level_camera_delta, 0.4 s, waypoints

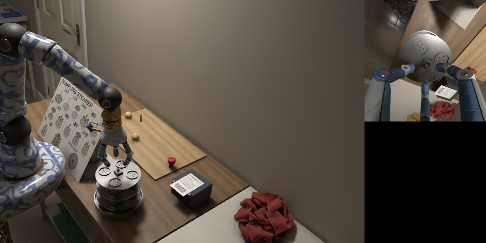R -161 794 970, 6 100 4, 76 -7 65, 50, tips 0 -33 147, 29 17 146, -29 17 147. Base. Camera 1861, 5 53 84, 100 -9 0

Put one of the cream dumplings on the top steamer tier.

R520466572500505501499t500499500i500500500m500500500 B500500500
